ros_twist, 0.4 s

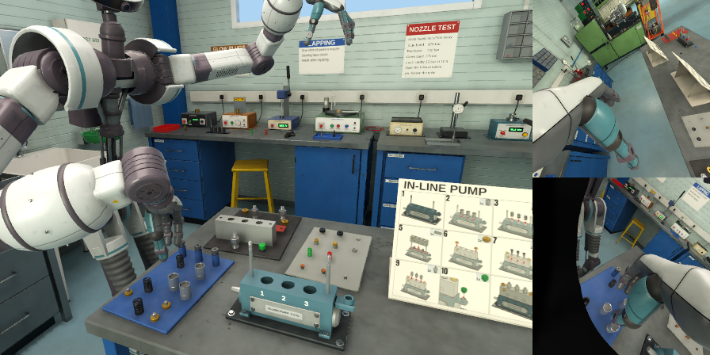R 382 -267 137, 0 -1 -100, -34 94 -1, 47, tips 22 24 153, 34 92 154, 9 92 154. L 635 370 638, -1 0 -100, -96 -27 1, 119, tips 21 14 152, 30 -130 154, 6 -130 154. Base. Camera 873 -817 540, -36 88 -32, 93 37 -3

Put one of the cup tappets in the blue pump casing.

right_twist: {linear: {x: -0.002, y: 0.003, z: -0.068}, angular: {x: 0.00, y: 0.01, z: 0.10}}
right_gripper: {position: 0.047}
right_thumb: {thumb_x: 0.000, thumb_y: 0.000, thumb_z: 0.000}
right_index: {index_x: 0.000, index_y: 0.000, index_z: 0.000}
right_middle: {middle_x: 0.000, middle_y: 0.000, middle_z: 0.000}
left_twist: {linear: {x: 0.000, y: 0.000, z: 0.000}, angular: {x: 0.00, y: 0.00, z: 0.00}}
left_gripper: {position: 0.119}
left_thumb: {thumb_x: 0.000, thumb_y: 0.000, thumb_z: 0.000}
left_index: {index_x: 0.000, index_y: 0.000, index_z: 0.000}
left_middle: {middle_x: 0.000, middle_y: 0.000, middle_z: 0.000}
cmd_vel: {linear: {x: 0.000, y: 0.000}, angular: {z: 0.000}}
